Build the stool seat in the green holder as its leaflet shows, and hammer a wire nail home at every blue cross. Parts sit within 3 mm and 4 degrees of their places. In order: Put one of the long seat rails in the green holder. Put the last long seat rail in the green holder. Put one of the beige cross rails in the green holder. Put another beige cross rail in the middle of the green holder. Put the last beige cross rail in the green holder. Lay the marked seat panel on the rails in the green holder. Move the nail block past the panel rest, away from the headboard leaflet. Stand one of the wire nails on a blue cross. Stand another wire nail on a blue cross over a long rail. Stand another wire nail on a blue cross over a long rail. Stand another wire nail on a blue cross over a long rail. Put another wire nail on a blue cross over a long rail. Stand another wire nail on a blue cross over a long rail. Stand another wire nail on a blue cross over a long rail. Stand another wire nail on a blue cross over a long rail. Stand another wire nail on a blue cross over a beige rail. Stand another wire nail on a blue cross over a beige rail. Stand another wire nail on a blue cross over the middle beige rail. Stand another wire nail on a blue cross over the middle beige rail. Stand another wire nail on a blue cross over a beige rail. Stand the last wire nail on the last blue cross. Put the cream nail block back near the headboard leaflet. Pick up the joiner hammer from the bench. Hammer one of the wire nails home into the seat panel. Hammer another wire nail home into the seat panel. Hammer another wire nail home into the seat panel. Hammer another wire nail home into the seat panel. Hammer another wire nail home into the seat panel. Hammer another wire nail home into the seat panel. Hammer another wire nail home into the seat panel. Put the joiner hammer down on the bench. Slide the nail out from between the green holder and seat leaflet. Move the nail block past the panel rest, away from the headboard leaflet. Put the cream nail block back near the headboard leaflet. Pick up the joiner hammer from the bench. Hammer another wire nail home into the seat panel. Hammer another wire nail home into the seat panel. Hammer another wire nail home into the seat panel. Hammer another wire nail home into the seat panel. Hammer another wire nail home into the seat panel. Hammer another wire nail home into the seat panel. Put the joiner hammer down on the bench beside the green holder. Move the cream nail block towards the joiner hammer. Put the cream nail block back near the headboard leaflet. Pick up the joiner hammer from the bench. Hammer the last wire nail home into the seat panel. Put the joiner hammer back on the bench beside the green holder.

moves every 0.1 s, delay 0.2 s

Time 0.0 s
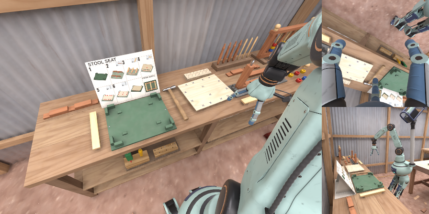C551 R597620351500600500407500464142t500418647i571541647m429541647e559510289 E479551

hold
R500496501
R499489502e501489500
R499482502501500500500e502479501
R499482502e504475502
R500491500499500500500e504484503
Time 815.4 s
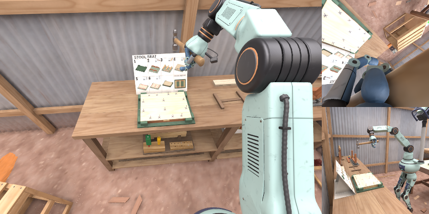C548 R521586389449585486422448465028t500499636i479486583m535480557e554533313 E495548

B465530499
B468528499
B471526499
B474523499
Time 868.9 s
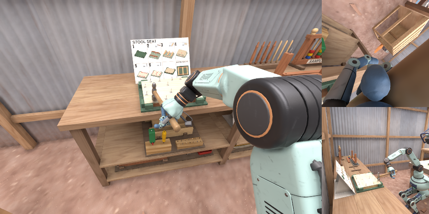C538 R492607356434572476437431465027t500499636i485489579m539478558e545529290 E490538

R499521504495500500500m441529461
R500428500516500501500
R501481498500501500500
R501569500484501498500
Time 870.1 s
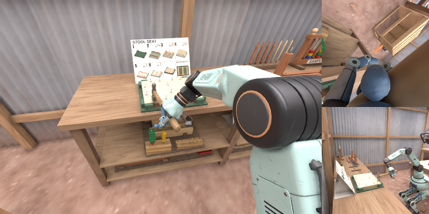C538 R492607356434571476437430465027t500499636i485489579m539478558e545530290 E490538

R499520504495500500500
R500426500516500501500
R501483499501501500500
R501571500484501498500
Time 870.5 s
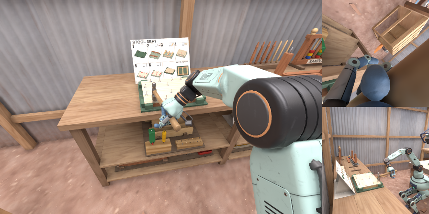C538 R492601357434572478438431463027t500499636i485489579m539478558e545530291 E490538

R499521504495500500500
R500427501516501502500
R501482498500501500500
R501570500484501498500
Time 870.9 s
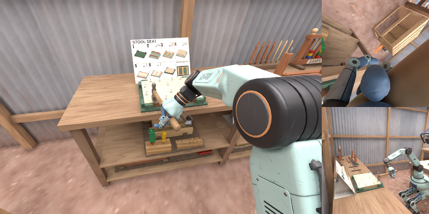C538 R492601357434572478438431463027t500499636i485489579m539478558e545530291 E490538

R499520504495500500500
R500427500516500502500
R501482499501501500500
R501569501484501498500
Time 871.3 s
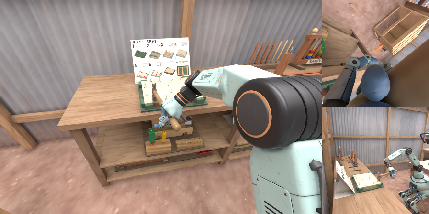C538 R492601357434572478438431463027t500499636i485489579m539478558e545530291 E490538

R499520504495500500500
R500426501516500502500
R501481499500501500500
R502574500483501498500
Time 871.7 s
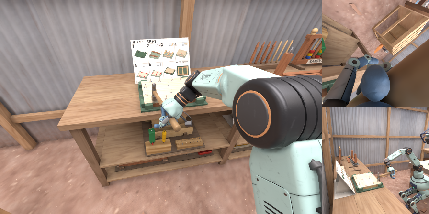C538 R492601357434572478438431463027t500499636i485489579m539478558e545530291 E490538

R499539505491501499500
R500448503511501501500
R500453502
R501496501499500500500
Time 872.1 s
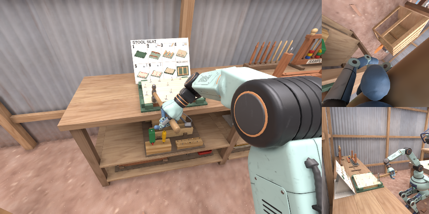C538 R492609357434571476437430466027t500499636i485489579m539478558e545531292 E490538

R500522502495500499500
R500519501496500500500
R501512499498500500500
R501508500
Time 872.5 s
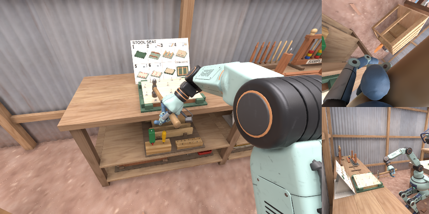C538 R492603358434571475437430467027t500499636i485489579m539478559e545529291 E490538

R500505500502500500500
R500504500502500500500
hold
hold
